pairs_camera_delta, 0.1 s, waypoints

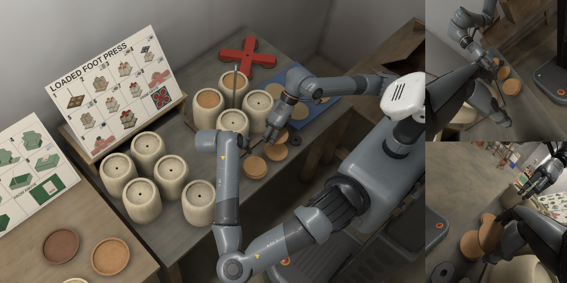R 237 -31 1522, -1 54 84, -66 63 -41, 79, tips 17 0 124, 28 96 125, 6 96 125, -13 42 56. L 78 56 1386, 0 54 84, -74 57 -36, 94, tips 17 9 123, 29 -101 125, 6 -103 124, -13 -40 67. Base. Camera 1399, 0 -53 -84

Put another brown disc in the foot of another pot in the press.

R: position x=-12 y=-52 z=-46 rotation rx=+0.0 ry=+0.5 rz=+0.3 grip=-15 thumb thumb_x=+1 thumb_y=+15 thumb_z=+1 index index_x=+0 index_y=-8 index_z=+1 middle middle_x=+0 middle_y=-9 middle_z=+0 ring ring_x=+0 ring_y=+0 ring_z=+0 | L: position x=+0 y=+0 z=+0 rotation rx=+0.2 ry=-0.3 rz=-0.8 grip=-1 thumb thumb_x=+0 thumb_y=+0 thumb_z=+0 index index_x=+0 index_y=-1 index_z=+0 middle middle_x=+0 middle_y=+1 middle_z=+0 ring ring_x=+0 ring_y=+0 ring_z=-1 | base forward=+0 left=+0 turn_left=+0.0
